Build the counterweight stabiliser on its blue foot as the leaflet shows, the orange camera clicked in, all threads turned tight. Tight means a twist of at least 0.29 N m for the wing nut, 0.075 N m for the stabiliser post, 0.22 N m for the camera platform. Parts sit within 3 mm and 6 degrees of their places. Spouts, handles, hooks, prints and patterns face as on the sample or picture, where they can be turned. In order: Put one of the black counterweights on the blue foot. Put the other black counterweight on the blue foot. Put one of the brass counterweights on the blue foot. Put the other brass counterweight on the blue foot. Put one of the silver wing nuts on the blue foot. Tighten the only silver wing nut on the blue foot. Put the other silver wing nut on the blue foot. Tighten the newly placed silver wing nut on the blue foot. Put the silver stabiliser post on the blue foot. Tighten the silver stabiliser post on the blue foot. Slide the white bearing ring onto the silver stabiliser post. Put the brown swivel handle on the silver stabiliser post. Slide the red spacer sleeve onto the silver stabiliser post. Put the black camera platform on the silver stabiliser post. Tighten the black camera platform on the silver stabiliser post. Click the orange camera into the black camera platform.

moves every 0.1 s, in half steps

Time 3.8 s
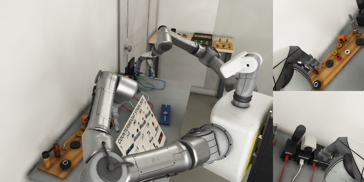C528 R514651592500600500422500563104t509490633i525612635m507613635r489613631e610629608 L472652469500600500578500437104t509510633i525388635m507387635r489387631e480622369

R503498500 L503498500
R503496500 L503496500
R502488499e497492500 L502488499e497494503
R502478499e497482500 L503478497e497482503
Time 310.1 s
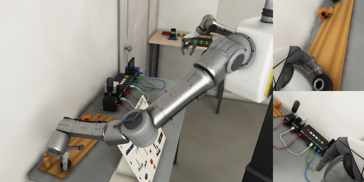C528 R584639647501600501401501517016t515528634i516573635m507546580r489543571e691612625 L423711470500600500531500405043t513482634i526422635m506422635r489456565e504625424

Lt501483497r500499497
Lt501483497r500499497
L504496501t501483497
Lt501483497r500499498
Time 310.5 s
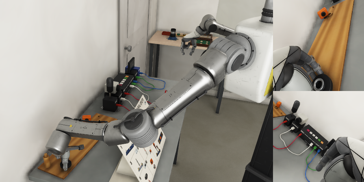C528 R584639647501600501401501517016t515528634i516573635m507546580r489543571e691612625 L423711471500600500531500405043t513482634i526422635m506422635r489455561e504625424

Lt501483497
L502496499t501483497r500498499
Lt501483497
Lt501483497
L504486501t501483497
L505468503500502500500t501483497
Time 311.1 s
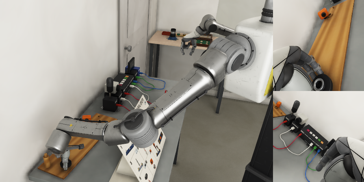C528 R584639647501600500401501517016t515528634i516573635m507546580r489543571e691612625 L423710471500600499531500405043t513482634i526422635m506422635r489453560e505625423

L514446510500512500500t501483497
L528424523500526500500t501483497
L540414536500534500500t501483497
L554418550500536500500t501483497
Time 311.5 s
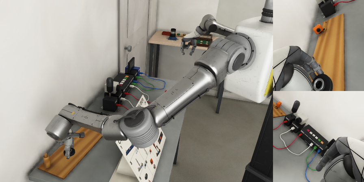C528 R584639647501600501401501517016t515528634i516573635m507546580r489543571e691612625 L429695476499600499513499401043t513482634i526422635m506422635r489453560e504618416

L564428564502534499500t501483497
L566438571501530497500t501483497
L569446573501528497500t501483497e489480499
L571452574501528497500t500483497
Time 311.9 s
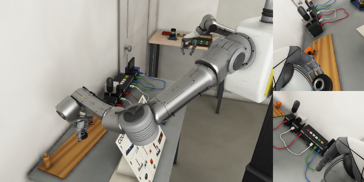C528 R584639647501600500401501517016t515528634i516573635m507546580r489543571e691612625 L442683491499600499491499400043t513482634i526422635m506422635r489453560e503613413

L574456575501528497500t500483497
L575458577502528499500t500483497
L577462579502526499500t500483497
L577466579501526497500t500483497
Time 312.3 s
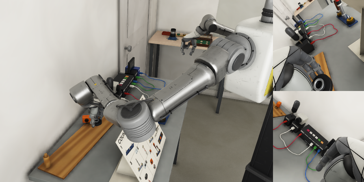C528 R584639647501600501401501517016t515528634i516573635m507546580r489543571e691612625 L457675507499600500472499404043t513482634i526422635m506422635r489453560e501611415

L577468579501526497500t500483497
L576470577500526500500t500483497
L576474577500526500500t500483497
L579476578501524497500t500483497
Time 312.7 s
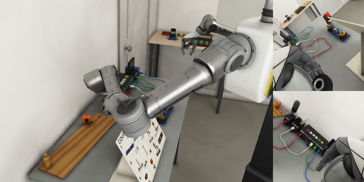C528 R584639647501600501401501517016t515528634i516573635m507546580r489543571e691612625 L473669523499600499455499411043t513482634i526422635m506422635r489453560e498613423

L578478576501524497500t500483497
L580478575502526499500t500483497
L582480575500526500500t500484498
L582482575500526500500t500484498
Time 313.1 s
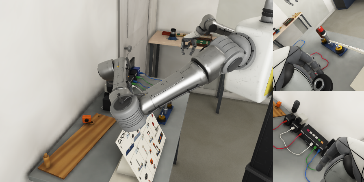C528 R584639647501600501401501517016t515528634i516573635m507546580r489543571e691612625 L489666539499600499439499420043t513482634i526422635m506422635r489453560e495617435

L582484575502526499500t500483497
L582486573501526497500t500483497
L581488571501528497500t500483497
L583490570502528499500t500483497
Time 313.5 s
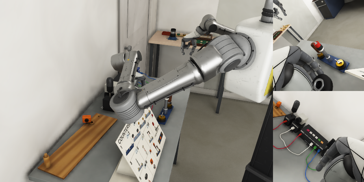C528 R584639647501600501401501517016t515528634i516573635m507546580r489543571e691612625 L506663555500600500425500434043t513482634i526422635m506422635r489453560e493621452

L585492570500528500500t500483497
L587494569500530500500t500483497
L588498567502532499500t500483497
L589502564502532499500t500483497
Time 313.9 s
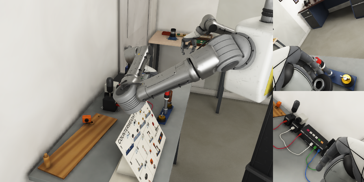C528 R584639648501600501401501517016t515528634i516573635m507546580r489543571e691612625 L522663568500600500413499450043t513482634i526422635m506422635r489453560e495624472

L591504562500534500500t500483497
L591506557500536500500t500483497
L587510550502536499500t500483497
L576512541502532499500t500483497
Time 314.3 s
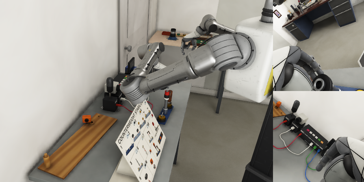C528 R585639648501600500401501517016t515528634i516573635m507546580r489543571e691612625 L542665582500600500403500477043t513482634i526422635m506422635r489453560e500625492

L560510530502526499500t500483497i499509499
L541506518502518499500t500483497
L523504507500510500500t500483497
Lt500483497i499509498
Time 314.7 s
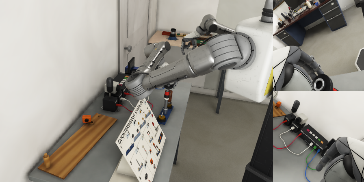C528 R585639648501600500401501517016t515528634i516573635m507546580r489543571e691612625 L550667586499600499401499488043t513482634i526422636m506422635r489453560e505625502

L501498497t500483497
Lt500483497
Lt500483497
Lt500483497
Lt500483497
L498498494t500483497
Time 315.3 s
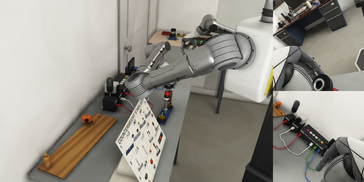C528 R585639648501600500401501517016t515528634i516573635m507546580r489543571e691612625 L550667586500600500401499488043t513482634i526422636m506422635r489453560e505625502

Lt500483497
Lt500483497
Lt500483497
L499500498t500483497
Lt500483497
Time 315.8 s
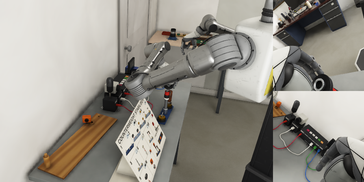C528 R585639648501600500401501517016t515528634i516573635m507546580r489543571e691612625 L550667585500600500401500488043t513482634i526422636m506422635r489453560e505626502

L497502497t500483497
L492504496501500497500t500483497
L492506496t500483497
L497508497t500483497
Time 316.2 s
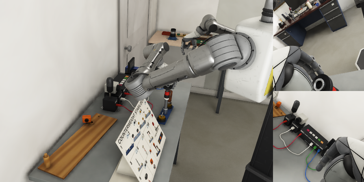C528 R585639648501600500401501517016t515528634i516573635m507546580r489543571e691612625 L549668585501600500401501488043t513482634i526422636m506422635r489453560e505626501

L501510496t500483497
L501510496t500483497
L501508497t500483497
Lt500483497
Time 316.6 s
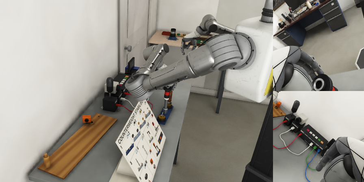C528 R585639648501600500401501517016t515528634i516573635m507546580r489543571e691612625 L549670585501600500401501488043t513482634i526422636m506422635r489453560e505627501

L499498496t500483497
Lt500483497
Lt500483497
Lt500483497
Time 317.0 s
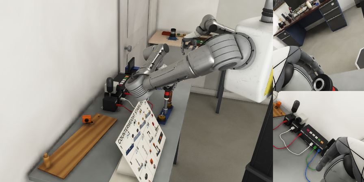C528 R585639648501600500401501517016t515528634i516573635m507546580r489543571e691612625 L549670585501600500401501488043t513482634i526422636m506422635r489453560e505627501

Lt500483497
Lt500483497
L499498496500502500500t500483497
L501498496500514500500t500483497
L501498497500530500500t500483497
L499500498501550502500t500483497
